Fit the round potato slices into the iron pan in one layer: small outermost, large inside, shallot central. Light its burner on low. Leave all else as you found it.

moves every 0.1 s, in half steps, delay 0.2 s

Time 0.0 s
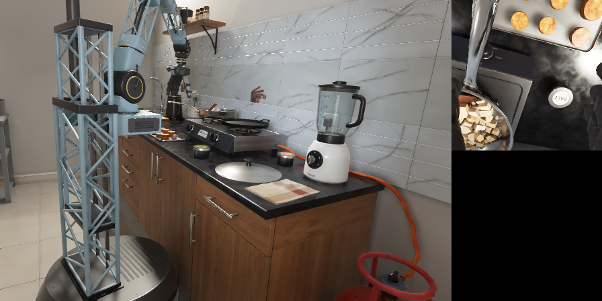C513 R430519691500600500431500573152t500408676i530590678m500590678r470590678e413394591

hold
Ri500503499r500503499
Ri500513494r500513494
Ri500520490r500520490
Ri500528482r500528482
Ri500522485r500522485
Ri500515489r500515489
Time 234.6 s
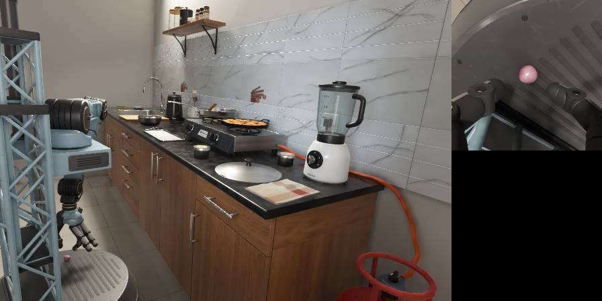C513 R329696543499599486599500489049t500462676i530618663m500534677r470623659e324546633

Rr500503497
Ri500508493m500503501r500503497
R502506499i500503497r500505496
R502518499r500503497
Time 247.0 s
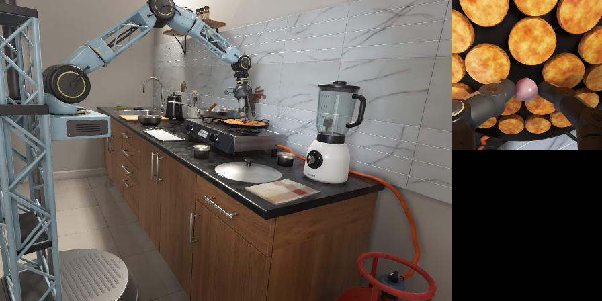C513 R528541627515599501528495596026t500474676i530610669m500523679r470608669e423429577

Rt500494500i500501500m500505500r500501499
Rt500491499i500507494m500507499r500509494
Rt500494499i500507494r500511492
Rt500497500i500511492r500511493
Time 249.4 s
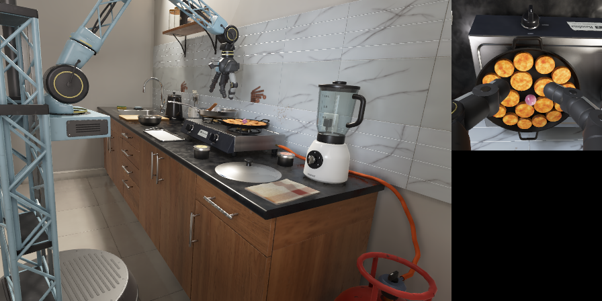C513 R500511607506600507446498584040t500467676i530624657m500531678r470625657e406403549

R412478435493422503500
R406482431491424504500
R402482429492428502500
R400482428492434502500
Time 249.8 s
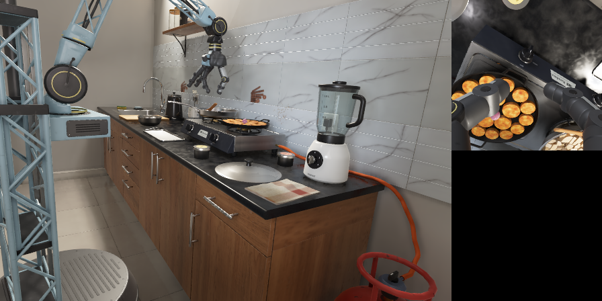C513 R483507595502600505411499545040t500467676i530624657m500531678r470625657e394395536

R409480434495448503500
R426478446495464503500
R447480463496482502500
R463484473
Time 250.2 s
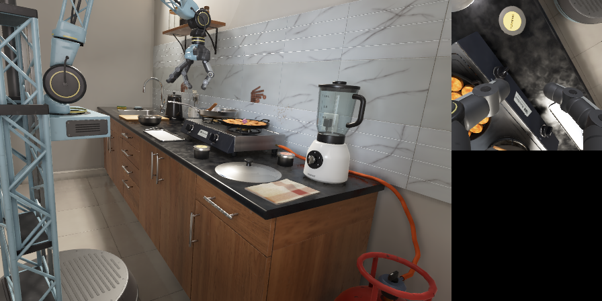C513 R464503582501600501400501505040t500467676i530624657m500531678r470625657e377388525

R482492484
R495498494
hold
hold
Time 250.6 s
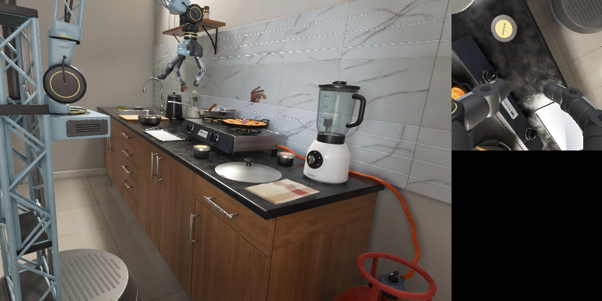C513 R458500577501600500400501500040t500467676i530624657m500531678r470625657e368387520

hold
Rt500497501i500499501m500503501r500498501
Rt500484505i500491508m500517505r500490508
Rt500461506i500479515m500535505r500479515
Rt500446500i500472518m500551500r500474517
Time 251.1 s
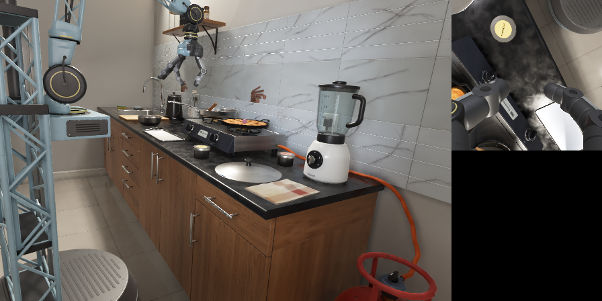C513 R458500577500600500400500500043t500466676i530624657m500532678r470623658e368387520

Rt500454495i500475514r500474514
Rt500471494i500484508m500524495
Rt500488496m500512496r500492504
Rt500494498
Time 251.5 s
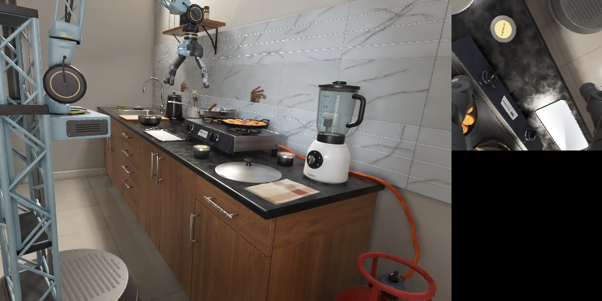C513 R458500577500600500400500500143t500416679i530596676m500582681r470595676e368387520

Rm500504499r500499501
B500500499
B500500494
B500500487
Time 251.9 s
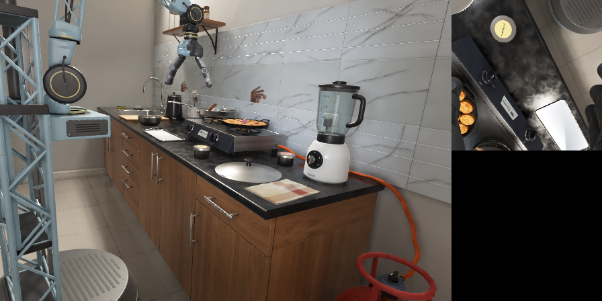C513 R458500577500600500400500500152t500408676i530591678m500590678r470591678e368387520

B500500479
B500500473
B500500466
R501500497 B500500459
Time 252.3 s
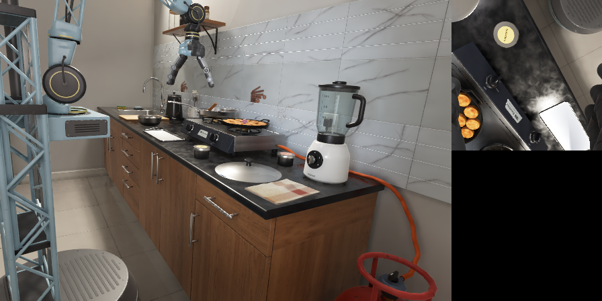C513 R461500573500600500400500504152t500407676i530591678m500591678r470591678e369387520

B500500452
B500500447
B500500442
B500500436
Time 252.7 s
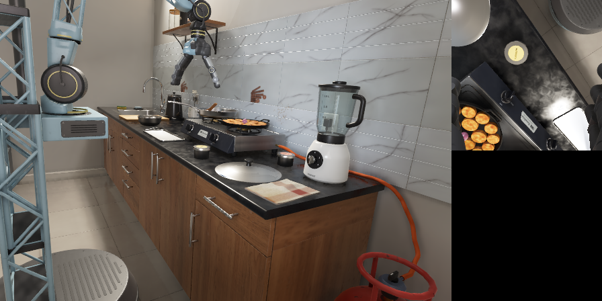C513 R468500558500600500401500516152t500407676i530591678m500591678r470591678e371387517

B500500431
B500500427
B500500424
B500500420
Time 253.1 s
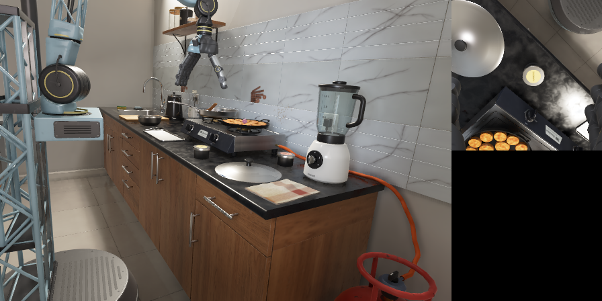C513 R476500535500600500406500533152t500407676i530591678m500591678r470591678e373387512

R501500497 B500500417
B500500415
B500500414
B500500413
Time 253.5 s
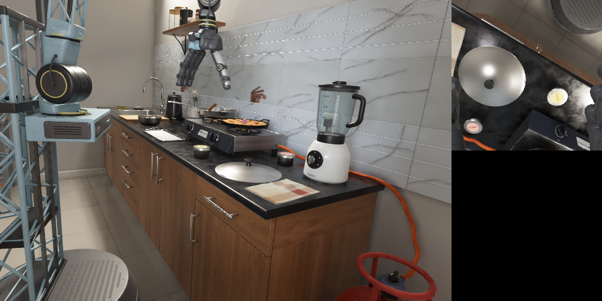C513 R480500504500600500416500553152t500407676i530591678m500591678r470591678e375387505

B500500413
B500500413
B500500414
B500500415
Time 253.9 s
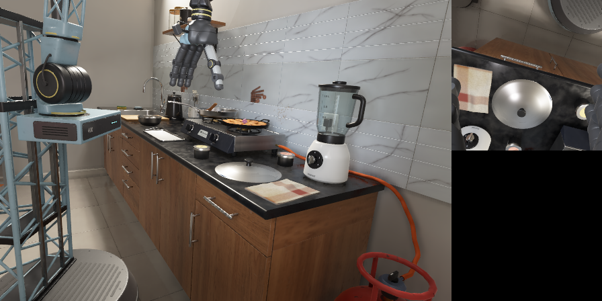C513 R477500471500600500431500572152t500407676i530591678m500591678r470591678e375387498

B500500418
B500500420
B500500424
B500500427
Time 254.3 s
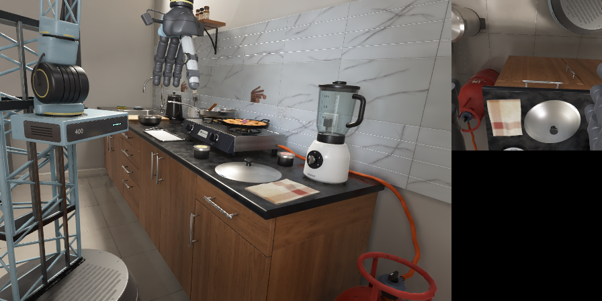C513 R467500441500600500449500586152t500407676i530591678m500591678r470591678e373387490

B500500432
B500500436
R501498502 B500500442
B500500448
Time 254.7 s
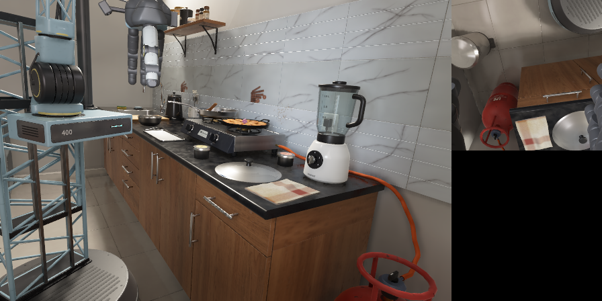C513 R452500418500600500468500595152t500407676i530591678m500591678r470591678e370387485

R501500502 B500500454
B500500460
B500500466
B500500473
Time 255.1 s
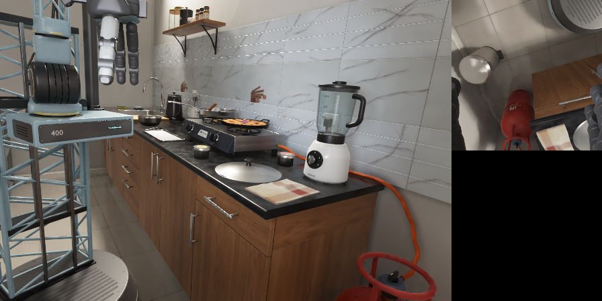C513 R439500404500600500481500598152t500407676i530591678m500591678r470591678e367387481

R501500502 B500500480
B500500488
hold
R501498502
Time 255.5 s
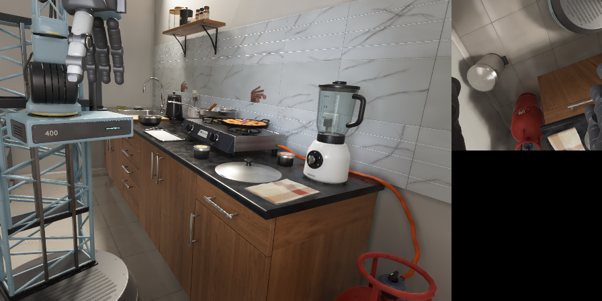C513 R432500397500600500488500599152t500407676i530591678m500591678r470591678e365387479

hold
hold
hold
B502500500
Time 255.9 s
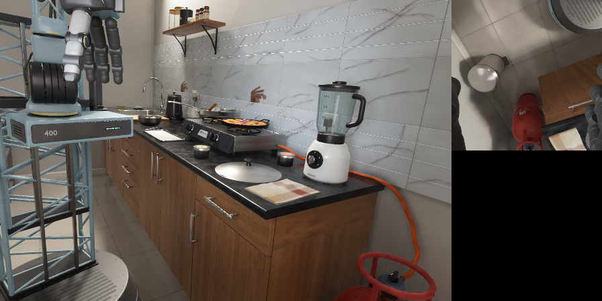C513 R432500397500600500489500599152t500407676i530591678m500591678r470591678e365387479

B509500500
B520500500
B531500500
B541500500
B550500500
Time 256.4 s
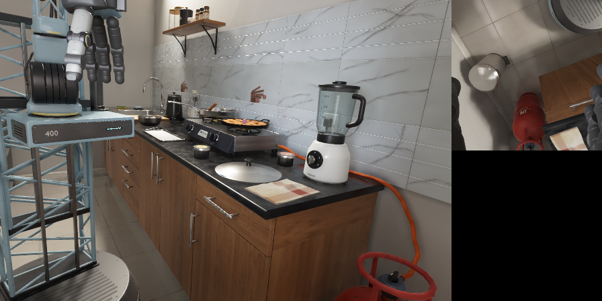C513 R434500395500600500489500599152t500407676i530591678m500591678r470591678e368387477

B558500500
B565500500
B570500501
B573500501
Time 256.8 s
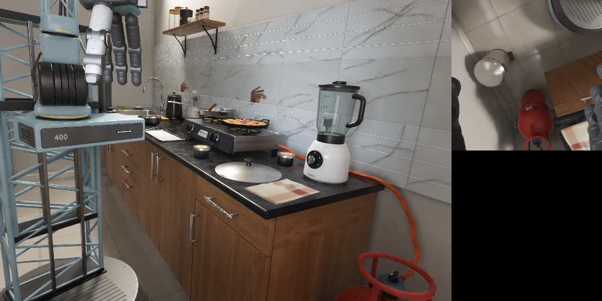C513 R449500383500600500489500599152t500407676i530591678m500591678r470591678e382387465

B574500501
B574500500
B572500500
B569500500
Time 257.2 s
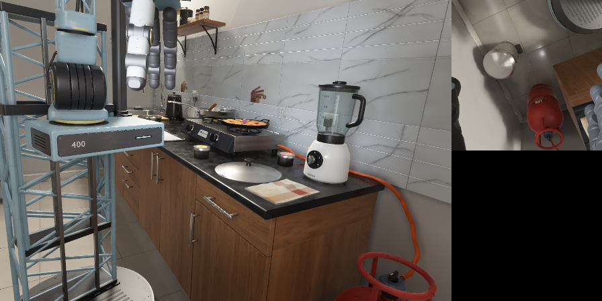C513 R471500365500600500489500599152t500407676i530591678m500591678r470591678e404387447

B563500501
B556500501
B548500500
B539500500
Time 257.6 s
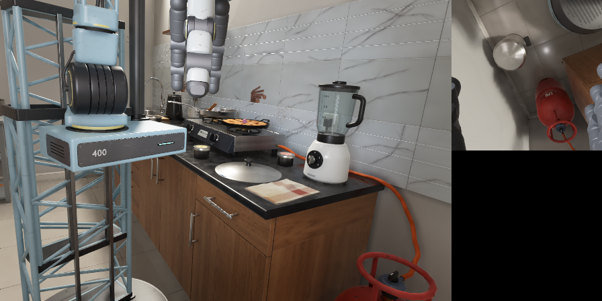C513 R493500348500600500488500599152t500407676i530591678m500591678r470591678e426387430

B528500500
B517500500
B507500502
B501500510
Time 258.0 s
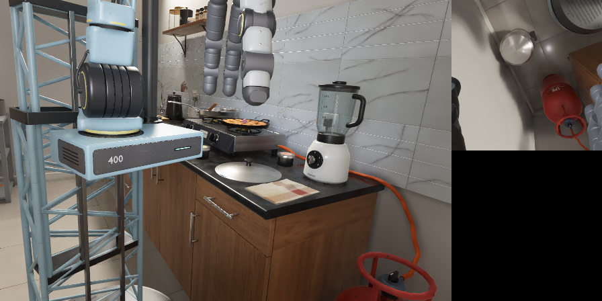C513 R506500337499600500488500599152t500407676i530591678m500591678r470591678e439387419

B499500524
R501500502 B500500540
R504500503 B500500553
B500500564
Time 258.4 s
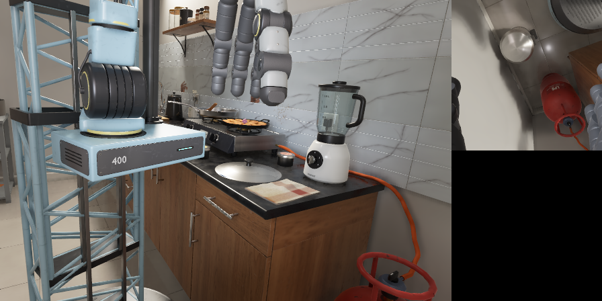C513 R509500339500600500486500599152t500407676i530591678m500591678r470591678e440387419

B500500570
B500500574
B500500572
R500500500 B500500568
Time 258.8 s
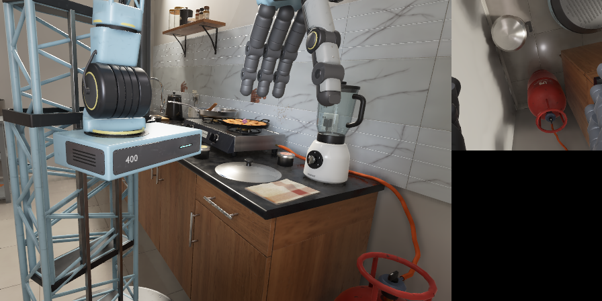C513 R525500356500600500470500595152t500407676i530591678m500591678r470591678e444387423

B500500559
B500500548
B500500533
R499500498 B500500517
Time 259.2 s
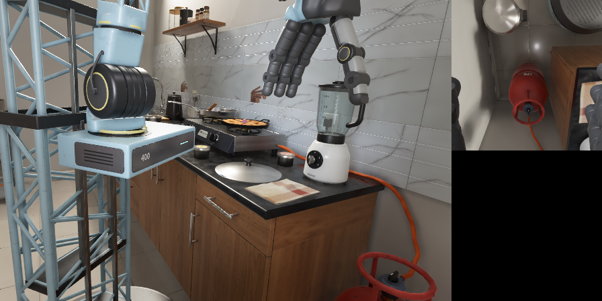C513 R540500377500600500452500588152t500407676i530591678m500591678r470591678e447387428

R498500496
hold
hold
hold
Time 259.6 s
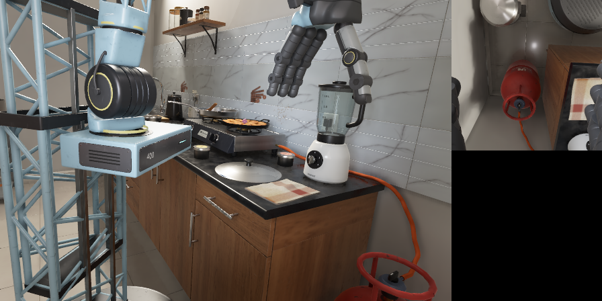C513 R543500385500600499447500585152t500407676i530591678m500591678r470591678e447387430

R515520508t500503500i500497500m500498500r500497500
R533544518500504500500t500506500i500494500m500494500r500494500
R557574531500522500500t500509500i500491500m500491500r500491500
R569590538500542500500t500510500i500490500m500490500r500490500
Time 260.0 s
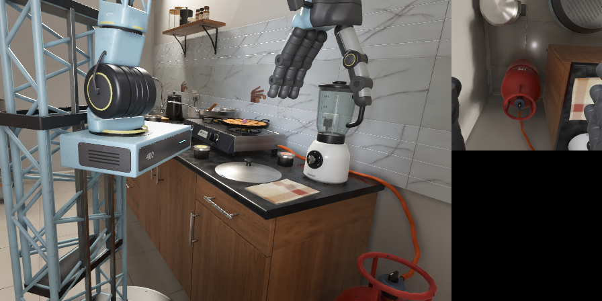C513 R545502385500600500447500585152t500409676i530589678m500589678r470589678e448387429

R575596542500558500500t500510500i500489500m500490500r500490500
R578594543499566498500t500509500i500489500m500490500r500490500
R578588543499572498500t500507500i500489500m500489500r500489500
R579584545499576498500t500506500i500489500m500489500r500489500
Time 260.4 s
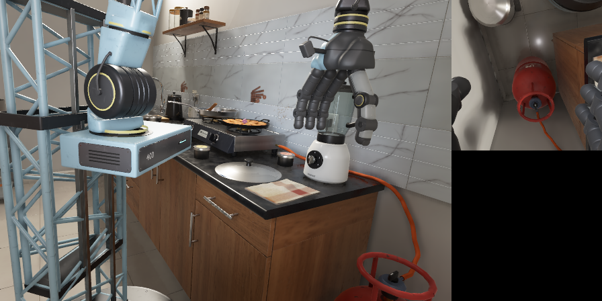C513 R558520393499600500475500597133t500420676i530576678m500576679r470576679e463390424

R578578543501578497500t500506500i500489500m500489500r500489500
R575574542500578496500t500507500i500489500m500489500r500489500
R572566539498578496500t500508500i500489500m500489500r500489500
R569564538499578498500t500509499i500489500m500489500r500489500
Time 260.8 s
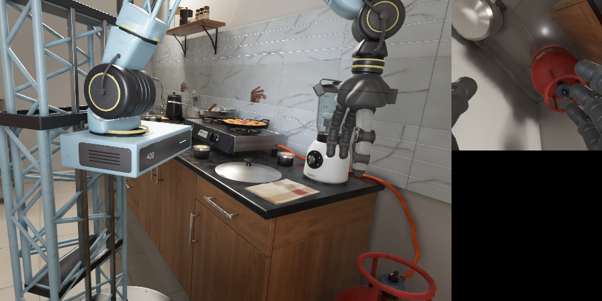C513 R574536401499600500526500596112t500428677i530563678m500563678r470563678e483397422

R569564538499578498500t500510499i500489500m500489500r500489500
R568564537499578498500t500510500i500488500m500489500r500489500
R568562537499576498500t500510500i500488500m500488500r500488500
R569562538499576498500t500510500i500488500m500488500r500488500
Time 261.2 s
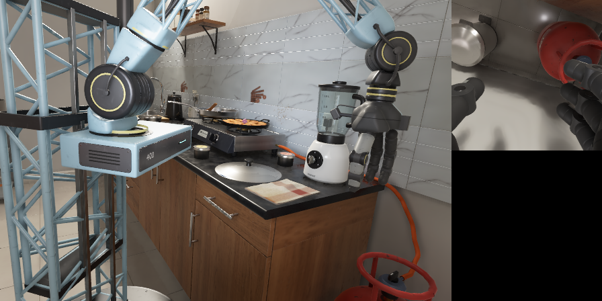C513 R587549409499600500572501569090t500437676i530550678m500550678r470550678e500406426

R568560537498578496500t500510500i500488500m500488500r500488500e570556551
R569562538498578496500t500510500i500488500m500488500r500488500e568560554
R569564538500576496500t500511500i500488500m500488500r500488500e567564553
R569568538501576497500t500512500i500494500m500494500r500494500
